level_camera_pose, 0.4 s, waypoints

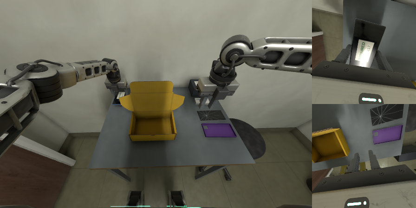R 200 314 275, 0 100 -1, 100 0 3, 28. L -227 459 494, 0 100 7, 100 0 -1, 72. Base. Head 0 48. Camera 1313, 0 74 67, 100 0 0
R550579319500600499600500503028 L443615374500600507600500499072 B500500500 E500500

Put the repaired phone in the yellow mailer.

L438608364497600506593501538069
